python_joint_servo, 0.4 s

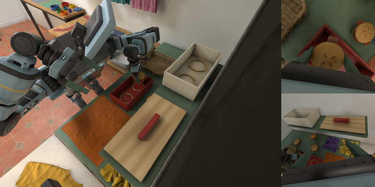R joints 154 49 -57 108 -86 91 -140, 478 -189 451, 73 38 -57, 46 -89 -1, 110. L joints 138 48 -84 135 -86 101 -64, 405 202 115, 23 12 -97, 49 -87 1, 89. Torso joints 287. Base. Camera 838 -379 817, -37 51 -78, 80 60 1
right.servo_j([2.693, 0.848, -0.991, 1.885, -1.503, 1.592, -2.448])
right.gripper.move(0.110)
left.servo_j([2.417, 0.846, -1.474, 2.364, -1.498, 1.761, -1.121])
left.gripper.move(0.089)
torso.move(0.287)
base.move(0.000, 0.000, 0.000)

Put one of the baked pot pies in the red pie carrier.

left.servo_j([2.386, 0.846, -1.490, 2.380, -1.532, 1.746, -1.107])
left.gripper.move(0.086)
